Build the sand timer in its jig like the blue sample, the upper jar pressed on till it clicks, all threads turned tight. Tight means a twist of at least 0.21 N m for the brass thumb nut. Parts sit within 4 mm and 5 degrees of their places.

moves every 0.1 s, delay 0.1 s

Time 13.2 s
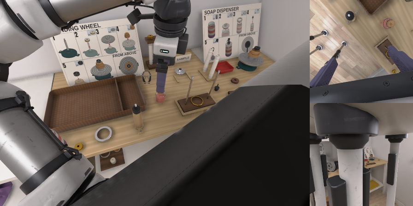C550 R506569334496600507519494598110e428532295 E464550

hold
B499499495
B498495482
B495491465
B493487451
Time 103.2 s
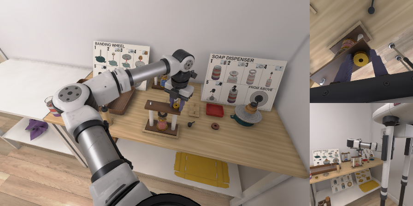C544 R524621369500600499586499448037e448567319 E513544

R500500500500444501500
R500500500500444501500e501493499
R500500500500445501500
R500500500500445501500
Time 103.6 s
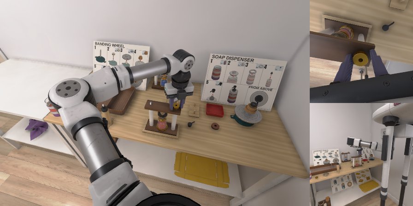C544 R524620369500600500596500530037e449563319 E513544

R500500500500445501500
R500500500500445501500
R500500500500445500500
R499500500500444500500e501491498
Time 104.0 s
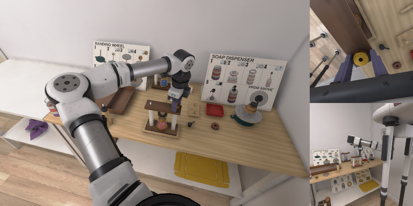C544 R524620369500600500542500591037e450558318 E513544

R500499500499455500500
R500500500499477500500
hold
R500500500
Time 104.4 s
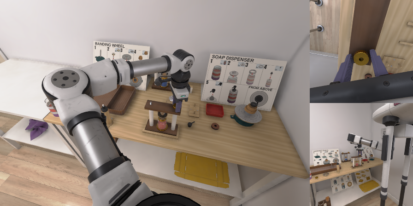C544 R524621369501600499481501598037e450555317 E513544

hold
R500500500500500500496
hold
hold
hold
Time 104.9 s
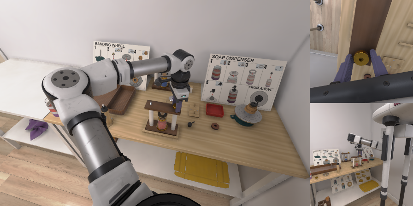C544 R524621369501600499481501598037e450555317 E513544

R500500500500500500496
hold
R500500500500500500496
hold
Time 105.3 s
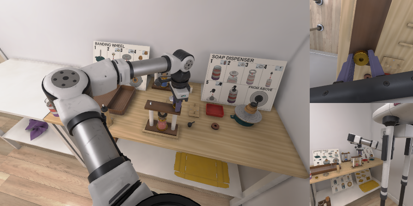C544 R524621369501600499481501598029e450555317 E513544

R500500500500500500496
hold
R500500500500511500500
R500500500500533500500
R500500500501549500500
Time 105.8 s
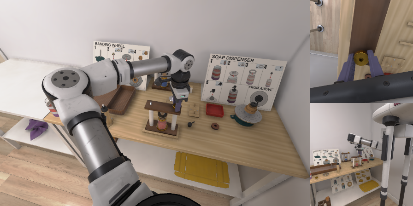C544 R524621369501600499487501599027e450555317 E513544

R500500500501554500500
R500500500500555500500
R500500500500556499500
R500500501500556499500
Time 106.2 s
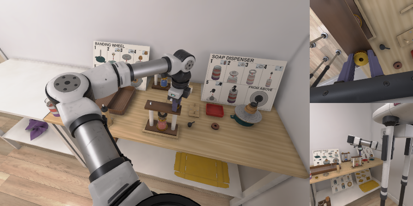C544 R524621369499600499561501579027e449559318 E513544

R501500501500555499500e498513502
R501500500500555499500
R501500500500556499500
R501500500500556498500
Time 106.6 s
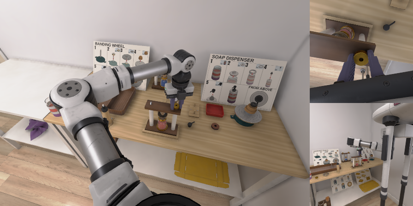C544 R524621369499600500600501508027e449564319 E513544

R501500500500555498500
R501500500500555499500
R502500500499556499500
R502500500499556499500
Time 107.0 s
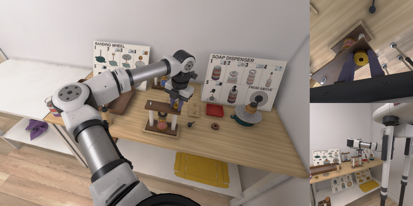C544 R524621369499600501572501431027e448568319 E513544

R502500499499555499500e499512501
R502500499499555499500
R502500499499556499500
R502500499499556499500
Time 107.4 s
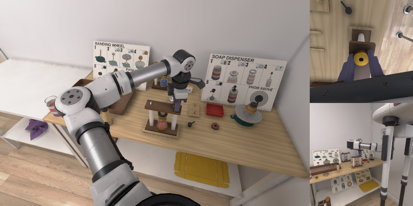C544 R524621369499600501497501400027e448571320 E513544

R501500499499555499500
R501500499499555499500
R502500499499556499500
R502500499499556500500
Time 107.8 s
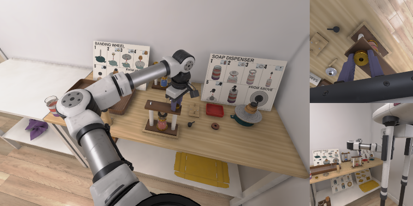C544 R523621369499600501424500436027e448573320 E513544

R502500499499556500500
R501500499499555500500
R501500499499555500500
R501500499499556500500
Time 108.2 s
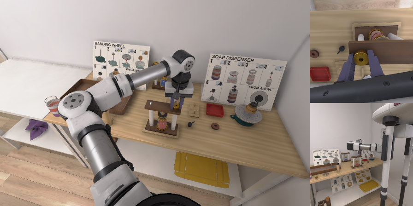C544 R524621369500600501401499514027e448575320 E513544

R501500499499556500500e502509502
R500501498499544500500e501516502
R499501499499522500500
hold
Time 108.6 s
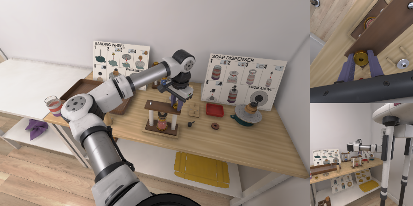C544 R524621369499600501439499579027e449579321 E513544

hold
R499501499499500500510
hold
hold
hold
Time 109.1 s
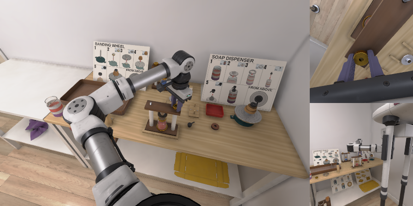C544 R524621369499600500444499583033e449580321 E513544

R500500500500497500500
R501499500500479500500e498483498
R501499500500457500500
R500499500500446501500
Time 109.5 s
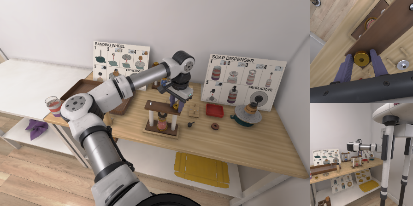C544 R524621369499600500427499568037e449577321 E513544

R501500500499445500500
R501499500500444500500
R500499500500444501500
R500500500500444500500
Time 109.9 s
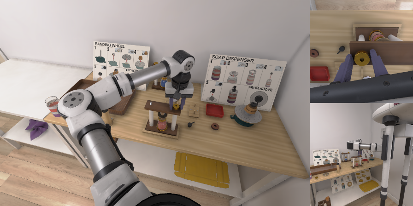C544 R524621369500600500400500490037e448574320 E513544

R500500500500444500500
R500500500500444501500
R500499500500444501500
R500500500500444500500
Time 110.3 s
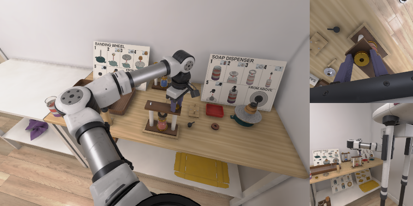C544 R524621369500600500441500419037e448571320 E513544

R500500500500444500500
R500500500500444501500
R500500500500444501500
R500500500500444501500
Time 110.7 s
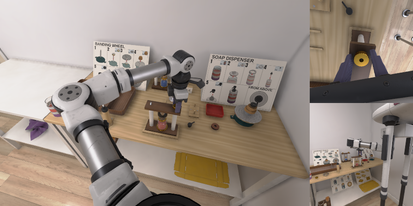C544 R524621369500600500522500403037e448567319 E513544

R500500500500444500500
R500500500500444500500
R499499500500444501500
R500500500500444501500e500498499
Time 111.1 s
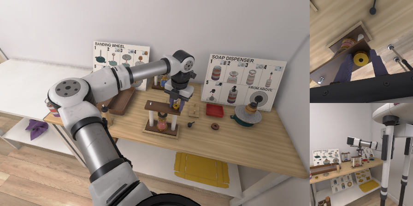C544 R524621369500600500593500462037e449562318 E513544

R500500500500444501500
R500500500499444501500
R500499500500444501500
R500500500500444501500
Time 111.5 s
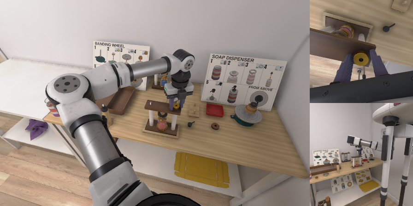C544 R524620369500600499594500535037e449560318 E513544

R500500500500444501500
R500500500500444500500
R500500499500447501500e502490498
R500500500500466501500
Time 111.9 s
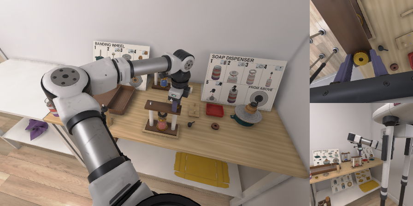C544 R524621369500600500536500593037e450554317 E513544

R500500500500487500500
hold
R500500500
R500500500500501500496
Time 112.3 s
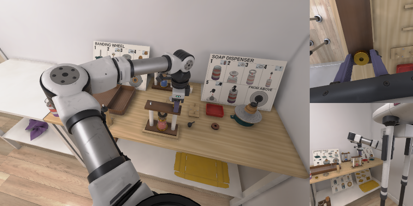C544 R524621369500600500516500599037e451552317 E513544

hold
hold
hold
hold
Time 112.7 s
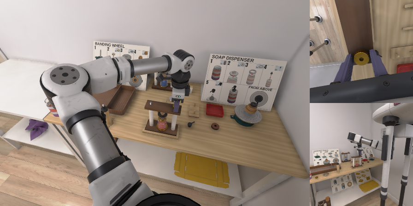C544 R524621369500600500516500599033e451552317 E513544

R500500500500500500496
hold
R500500500500500500496
hold
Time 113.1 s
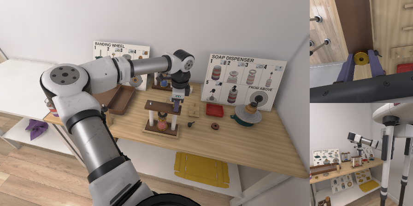C544 R524621369500600500516500599028e451553317 E513544

R500500500500500500496
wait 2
R500500500500502500500
R500500500500521500500
R500500500500543500500
R500500500500554499500
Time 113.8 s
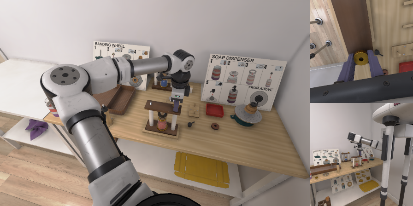C544 R524621369500600500529500596027e450553317 E513544

R500500500500556499500
R500500500500556499500
R501500501500556499500
R501500501500556499500
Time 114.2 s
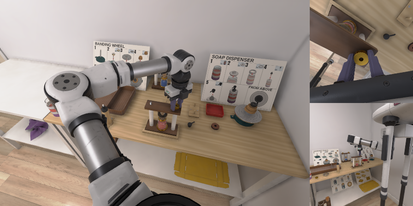C544 R524621369499600499590501543027e449558318 E513544

R501501500501556498500
R501501500501556498500
R501501500500556499500e497514501
R502500501500556499500
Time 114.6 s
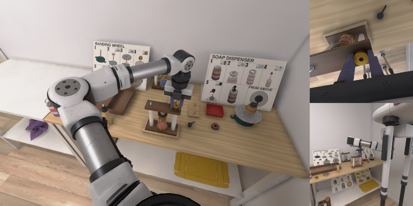C544 R524621369499600500592501461027e449563319 E513544

R502500500500556499500
R502501500499556498500
R502501499499557498500
R502501499499557499500
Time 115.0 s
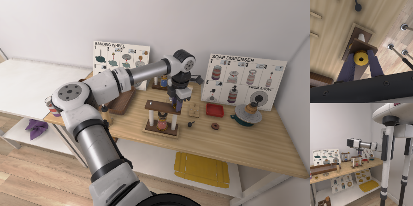C544 R524621369499600500531501405027e449567320 E513544

R502500499500556499500
R502501499499556499500
R502501500499556499500
R501501500499556499500
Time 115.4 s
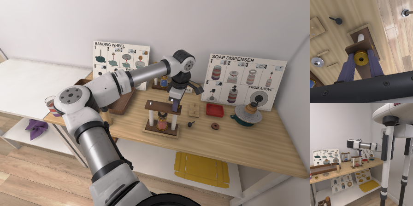C544 R524621369499600501449500414027e448570320 E513544

R501500499499556499500
R502500499499556499500
R502500499499557499500
R502500499500557499500
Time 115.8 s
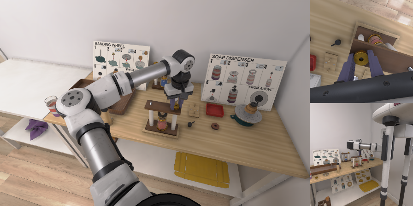C544 R524621369499600500402500481027e448572320 E513544

R501500499500556499500e499509500
R501500499499556499500
R500501499499553499500e499511500
R500501499499534499500
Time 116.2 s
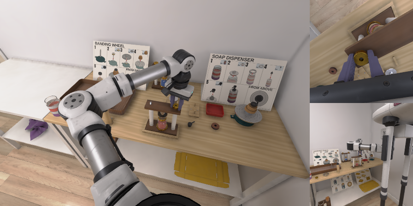C544 R524620369499600500421499562027e449575321 E513544

hold
hold
hold
R500501499499500499510
hold
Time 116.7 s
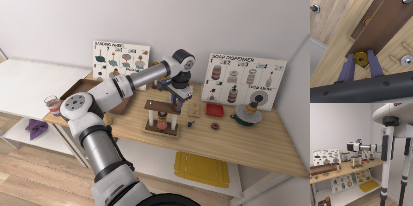C544 R524620369499600500443499582027e449577321 E513544

hold
hold
R501499500500490500500e501503501
R501499500500468500500
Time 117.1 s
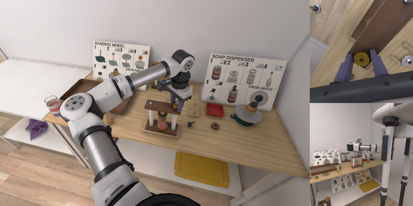C544 R524621369500600500443500582037e448577321 E513544

R501500501500451501500
R500500501500445501500
R501499500500444500500
R500499500500444500500
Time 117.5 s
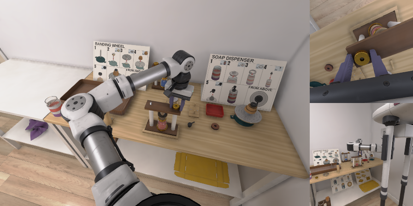C544 R524621369500600500405500533037e449577321 E513544

R500500500499444501500
R500500500499444501500
R500500500500444500500
R500499500500444500500e499499499
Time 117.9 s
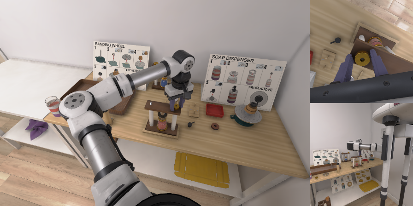C544 R524621369500600499413500450037e449575321 E513544

R500499500500444501500
R501500500500444501500
R500500500500444501500
R500500500499444500500
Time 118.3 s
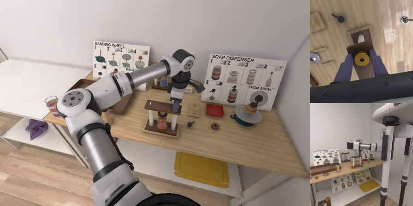C544 R524620369500600500480500402037e448573320 E513544

R500500500500444500500
R500500500500444501500
R500500500500444501500
R500500500500444501500e501496500
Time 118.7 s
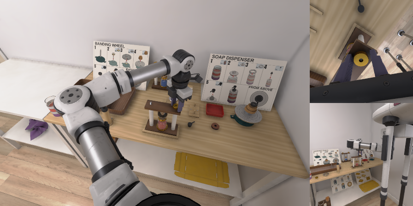C544 R524620369500600500561500420037e448569320 E513544

R500500500499444500500
R500500500500445500500
R499500500500444501500
R500500500499444501500
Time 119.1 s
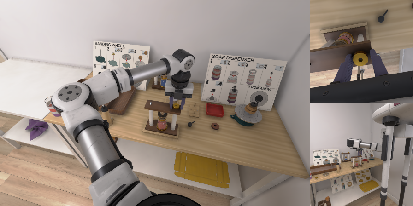C544 R524620369501600500600499493037e448567319 E513544

R500500500499444501500
R500500500500444501500
R500500500500444501500
R500500500500444501500e500492498
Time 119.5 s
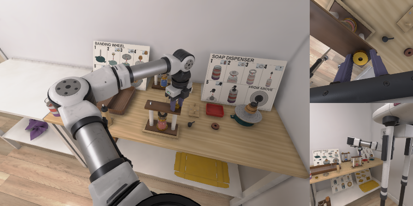C544 R524620369500600499571500570037e449562319 E513544

R500500500500455500500
R500500500500477500500
hold
hold
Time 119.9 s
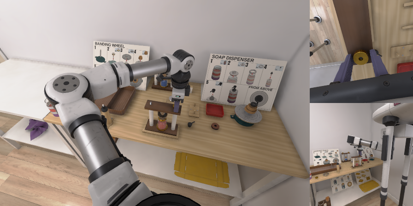C544 R524621369501600500517500599037e449559318 E513544

R500500500500500500496
hold
hold
hold
R500500500500500500496
